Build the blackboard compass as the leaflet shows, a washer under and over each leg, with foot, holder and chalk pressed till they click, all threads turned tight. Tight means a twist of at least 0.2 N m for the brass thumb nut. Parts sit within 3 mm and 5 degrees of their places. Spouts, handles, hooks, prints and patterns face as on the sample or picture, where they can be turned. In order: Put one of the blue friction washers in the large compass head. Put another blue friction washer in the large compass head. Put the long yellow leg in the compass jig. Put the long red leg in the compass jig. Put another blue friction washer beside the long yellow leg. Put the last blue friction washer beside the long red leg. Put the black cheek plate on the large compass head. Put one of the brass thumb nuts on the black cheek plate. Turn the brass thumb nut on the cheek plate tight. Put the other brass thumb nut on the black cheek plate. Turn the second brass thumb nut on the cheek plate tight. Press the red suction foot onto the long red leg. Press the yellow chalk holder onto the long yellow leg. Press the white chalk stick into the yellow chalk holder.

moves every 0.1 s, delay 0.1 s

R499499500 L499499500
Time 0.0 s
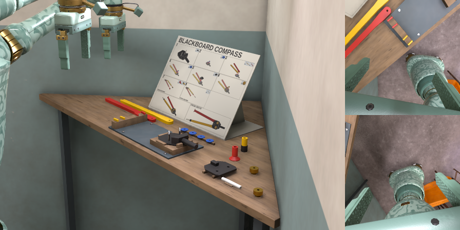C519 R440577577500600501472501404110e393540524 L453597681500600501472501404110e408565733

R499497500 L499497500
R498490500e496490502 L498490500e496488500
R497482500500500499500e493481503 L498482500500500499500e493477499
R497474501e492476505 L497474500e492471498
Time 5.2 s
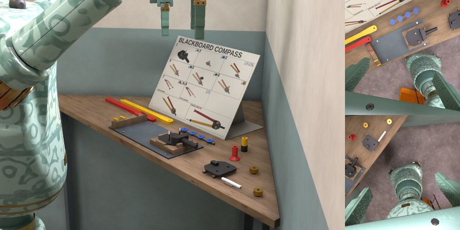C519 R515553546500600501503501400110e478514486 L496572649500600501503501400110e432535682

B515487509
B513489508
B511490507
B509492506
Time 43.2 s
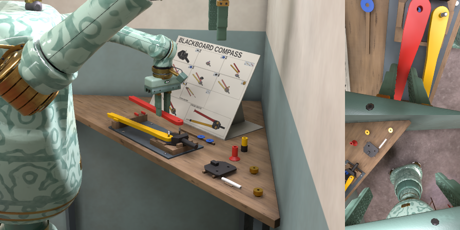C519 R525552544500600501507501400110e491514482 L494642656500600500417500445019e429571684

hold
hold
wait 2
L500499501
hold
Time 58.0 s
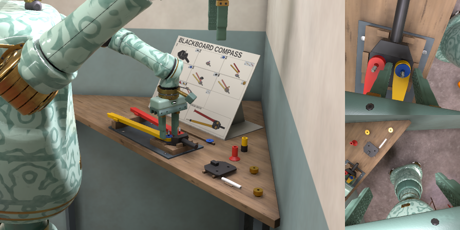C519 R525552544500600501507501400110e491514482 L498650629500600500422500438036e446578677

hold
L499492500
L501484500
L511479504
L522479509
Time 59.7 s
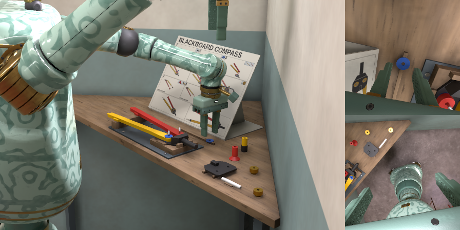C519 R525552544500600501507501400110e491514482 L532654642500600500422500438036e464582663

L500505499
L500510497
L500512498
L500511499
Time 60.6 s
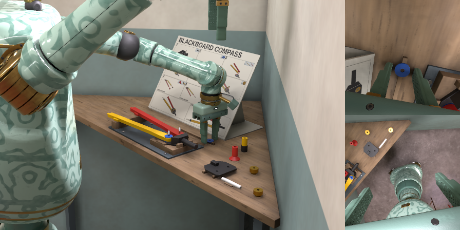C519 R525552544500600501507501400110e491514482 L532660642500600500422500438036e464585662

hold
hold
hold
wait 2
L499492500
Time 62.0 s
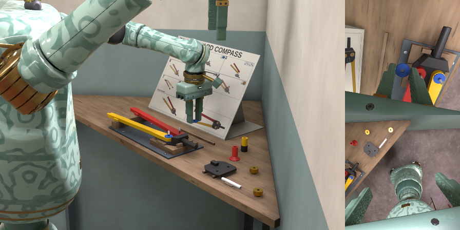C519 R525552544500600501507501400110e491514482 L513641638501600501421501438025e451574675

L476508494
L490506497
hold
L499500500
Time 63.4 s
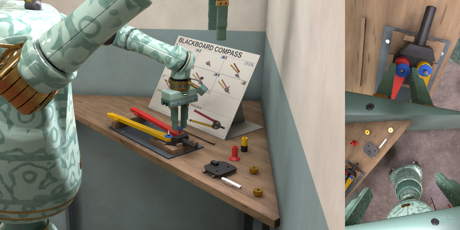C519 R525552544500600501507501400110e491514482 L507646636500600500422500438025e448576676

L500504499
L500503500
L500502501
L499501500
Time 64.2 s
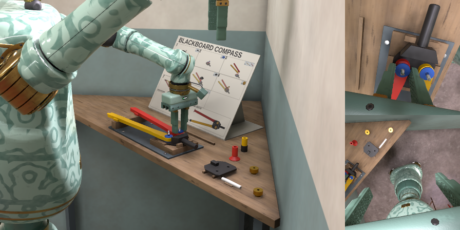C519 R525552544500600501507501400110e491514482 L507649636500600500422500438025e448577676

L500503500
L500504500
hold
hold
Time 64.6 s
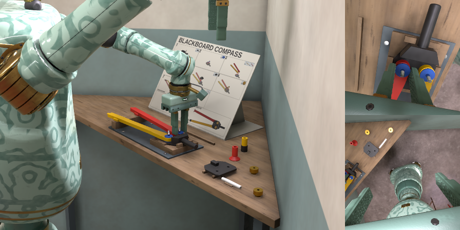C519 R525552544500600501507501400110e491514482 L507650636500600500422500438025e448578676

L499499500500500500511
hold
hold
hold
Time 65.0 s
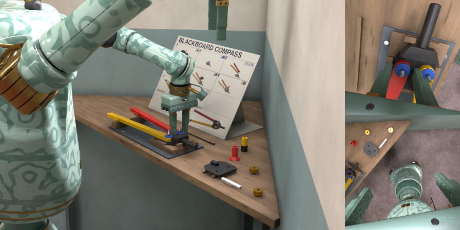C519 R525552544500600501507501400110e491514482 L507650636500600500422500438036e448578676

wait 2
L500491499
L501482497
L508479486
L517481472
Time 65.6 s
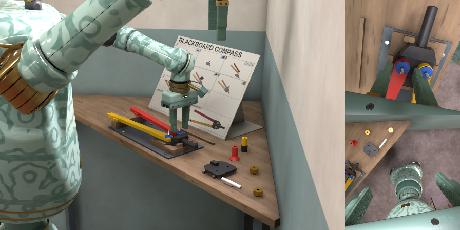C519 R525552544500600501507501400110e491514482 L507646636500600500422500438036e448576676

L527488456
L533495445
L535499441
L534501442500501499500
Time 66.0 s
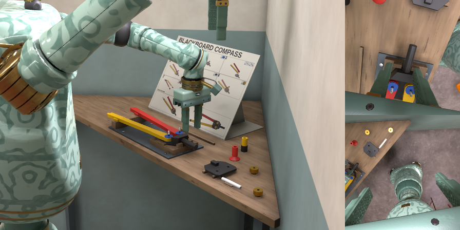C519 R525552544500600501507501400110e491514482 L519641615499600500422499438036e468575661

L531506448
L525513458
L514518476500500499500
L504518493
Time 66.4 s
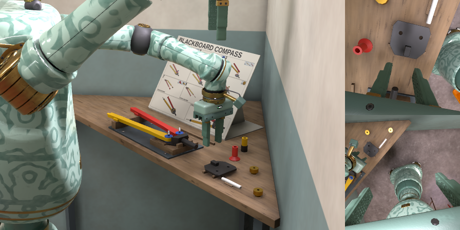C519 R525552544500600501507501400110e491514482 L530644596499600500421500439036e479578646

L500512500
hold
hold
hold
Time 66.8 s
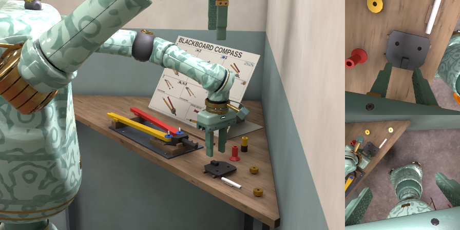C519 R525552545500600501507501400110e491514482 L531649594500600500421500439036e479581643

L499504500
L499508498
L499512497
L499514498500499500500
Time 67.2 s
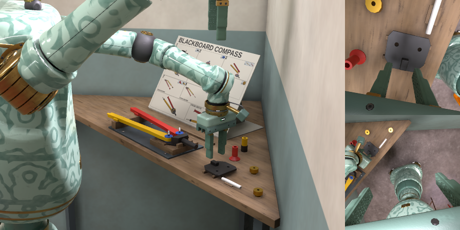C519 R525552544500600501507501400110e491514482 L531651594500600500421500439036e479582643

L499514499
L499510499
L499505500
hold
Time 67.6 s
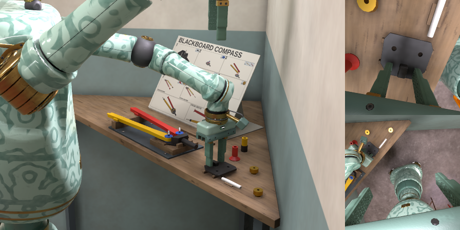C519 R525552544500600501507501400110e491514482 L531657593500600500422500438036e479586641

hold
hold
L500499500500500500464
hold
hold
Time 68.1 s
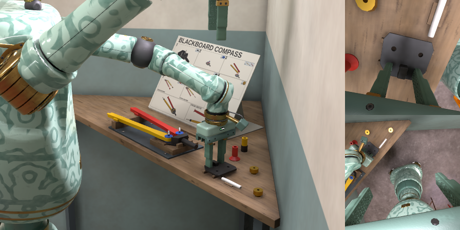C519 R525552544500600501507501400110e491514482 L531657593500600500422500438031e479586641

hold
hold
hold
L500491499
L499481500
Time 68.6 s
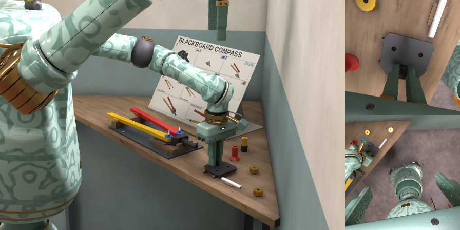C519 R525552544500600501507501400110e491514482 L531657593500600500422500438012e479586641

L499469501
L496461503e500474511
L486466517500500500500
L475477533
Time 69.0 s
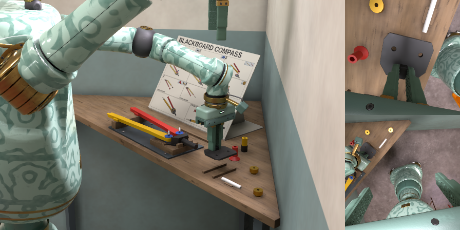C519 R525552544500600501507501400110e491514482 L530643594501600500422501438012e479578644

L465489546
L460496553
L458500555
L457501554
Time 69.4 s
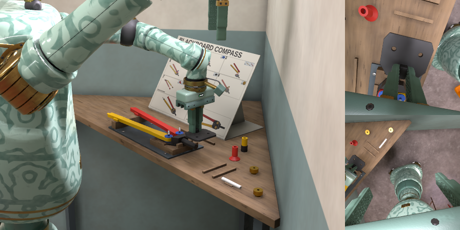C519 R525552544500600501507501400110e491514482 L516639615501600500422501438012e466574663

L459501551
L464501547
L474505534
L484508520500500501500
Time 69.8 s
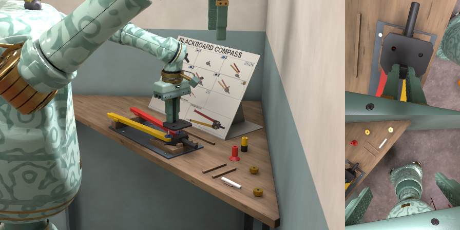C519 R525552544500600501507501400110e491514482 L500639636501600500422501438012e444572678

L493506509
hold
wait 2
L500500500
L500502500500499500500
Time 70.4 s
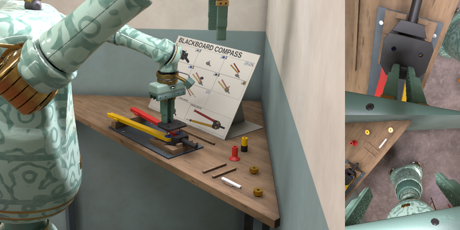C519 R525552544500600501507501400110e491514482 L498642639500600500422500438012e439573681

L500504500
L500505500
L499505500
L499505500
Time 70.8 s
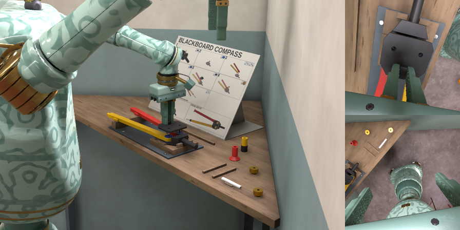C519 R525552544500600501507501400110e491514482 L498643639500600500422500437012e439574680

L500505500
L500505500
L500504500
hold
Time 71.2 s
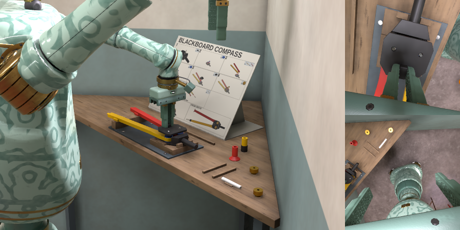C519 R525552544500600501507501400110e491514482 L498646639500600500422500437012e439575680

L499500500
L499500500
L499501500
L499501499
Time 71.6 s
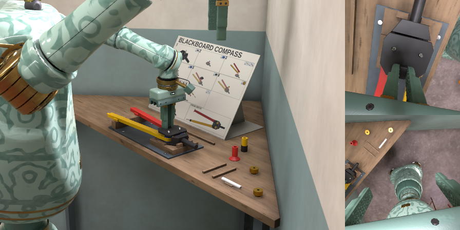C519 R525552544500600501507501400110e491514482 L498646639500600500422500437012e439575680

L499502499
L500504500
L500503500
hold
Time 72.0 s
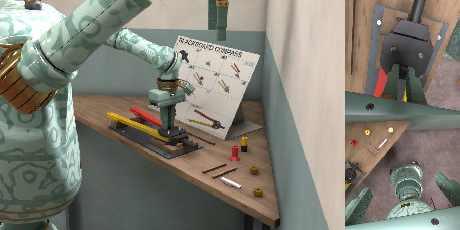C519 R525552544500600501507501400110e491514482 L498647639500600500422500437012e439575680

hold
hold
L500500500500500500511
hold
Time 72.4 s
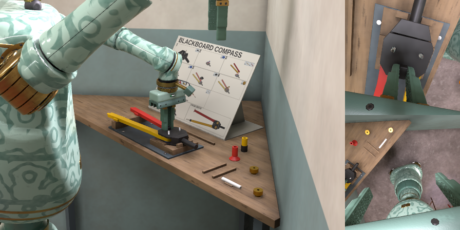C519 R525552544500600501507501400110e491514482 L498648639500600500422500437017e440575680

hold
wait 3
L499492500500500500512
L501484498500499499500
L507480489499497498500
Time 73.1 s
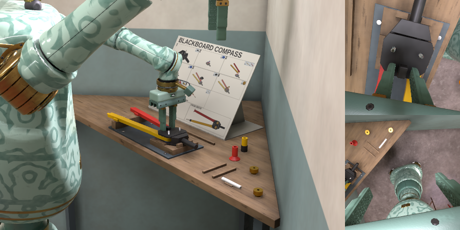C519 R525552544500600501507501400110e491514482 L498646639500600500422500437035e439574680

L515480478499494497500
L525487464498491496500
L533495453497488494500
L537499448496487493500
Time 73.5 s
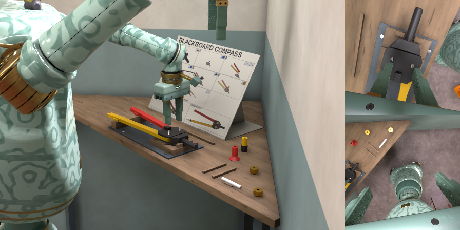C519 R525552544500600501507501400110e491514482 L504639630504600498428502431035e446573677

L538499447496487492500
L537499447496487492500
L537499447496487492500
L538499447496486492500e536502461
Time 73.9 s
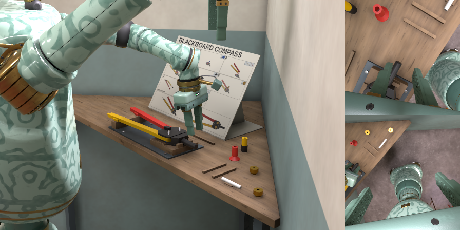C519 R525552544500600501507501400110e491514482 L522639604517598494445504416035e468577661

L538499448496486492500
L538499448496487492500
L538498448496487492500
L537498448496486492500
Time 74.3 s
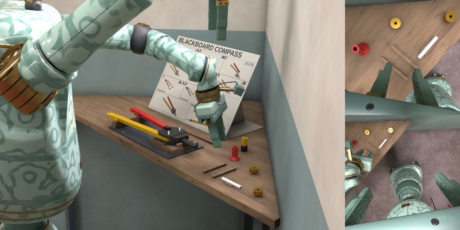C519 R525552544500600501507501400110e491514482 L538639582527596493464504407035e481578641

L537499448496486491500
L536502451497487491500
L532507457497488492500
L521520471498492494500
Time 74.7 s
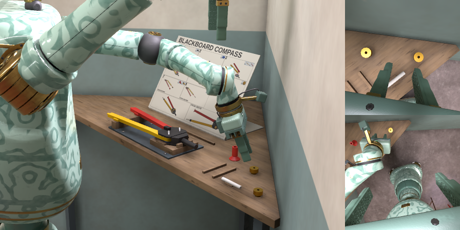C519 R525552544500600501507501400110e491514482 L552639562537593495482502402035e487579623

L510530486
L504529497
L501521501
L500511501
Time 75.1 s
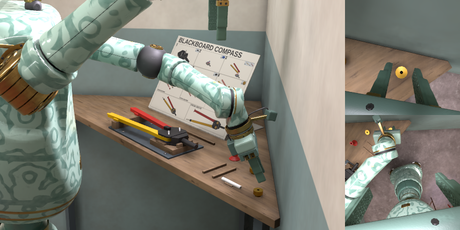C519 R525552544500600501507501400110e491514482 L557649554542591496489501401035e487586609

hold
hold
hold
hold
L496506499
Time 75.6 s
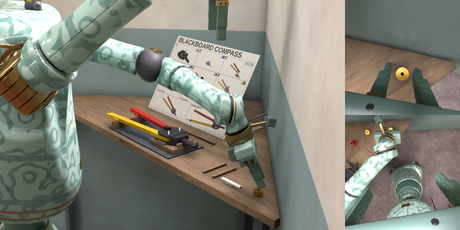C519 R525552544500600501507501400110e491514482 L558652554542591496489501401035e486587609

L493512498
L494514499
L497514500
L499508499
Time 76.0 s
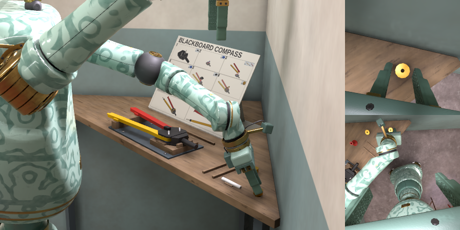C519 R525552544500600501507501400110e491514482 L556657553542591496489501401035e486590609

hold
L499500500
hold
hold
hold
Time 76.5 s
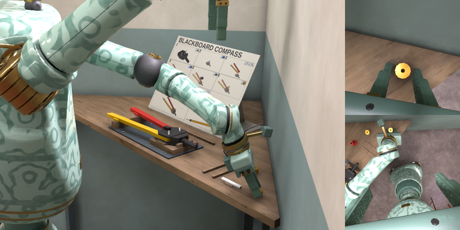C519 R525552544500600501507501400110e491514482 L556659553542591496489501401035e485591608

L500499500500500500481
hold
hold
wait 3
L499491499e503492503
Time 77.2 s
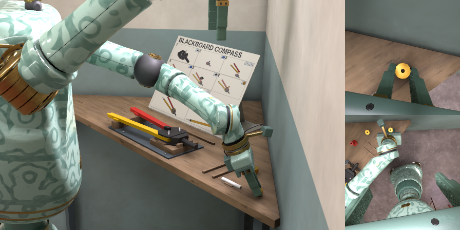C519 R525552544500600501507501400110e491514482 L556659553542591496489501401024e485591608

L499481499
L500468500
L499459502499500501500
L495458509
